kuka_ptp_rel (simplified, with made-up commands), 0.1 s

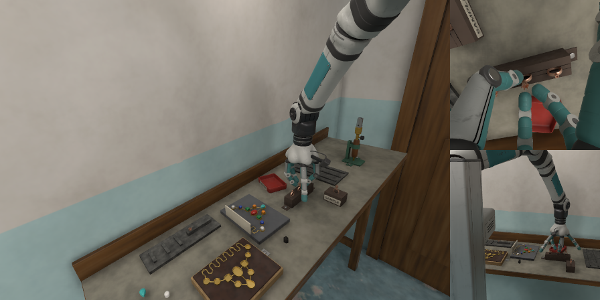R joints 36 65 75 0 40 -51, 569 -369 70, 0 0 -100, 97 26 0, 19, tips 0 -18 147, 108 -35 134, 11 14 147, -10 14 147, -108 -35 134. Torso joints 865. Base. Camera 274 262 501, 67 -63 -40, -71 -70 -9

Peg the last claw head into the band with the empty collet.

PTP_REL {A1 -0.06, A2 -1.33, A3 0.98, A4 0.33, A5 -0.03, A6 -0.19}
GRIP(19.6)
SET_index({index_x 1.2, index_y 0.1, index_z -0.4})
